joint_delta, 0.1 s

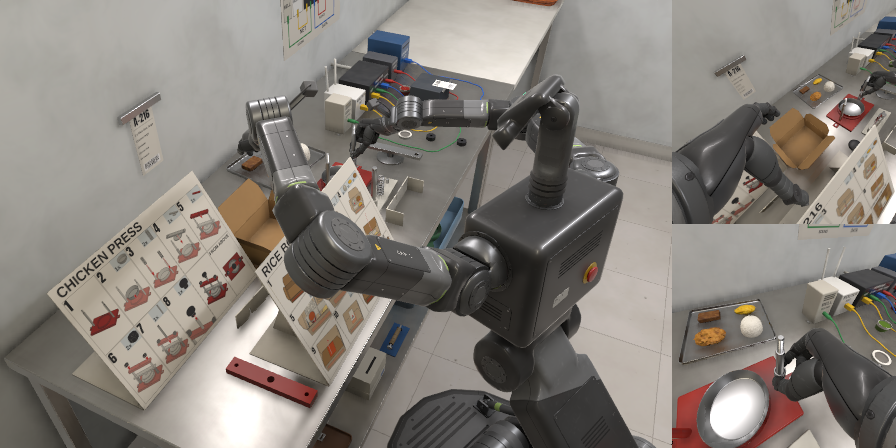R joints 90 35 -88 79 -123 50 -90, 686 -127 80, 19 50 -84, 92 -39 -2, 8, tips 15 29 124, 16 59 125, 6 45 62, -10 43 56, -22 42 51. L joints -3 126 27 100 130 -56 31, 462 291 345, -1 -37 -93, -100 0 1, 96, tips 15 24 117, 21 -117 117, 4 -118 118, -12 -118 115, -28 -115 95. Torso joints 244. Base. Camera -385 873 1031, 58 -50 -64, -66 -75 0

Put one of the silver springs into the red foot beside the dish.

R493500498501491495507492t501514496i502486495m500500501r500500500l501499500 Lt500500500i500500501m500500500l500500499 B500500500
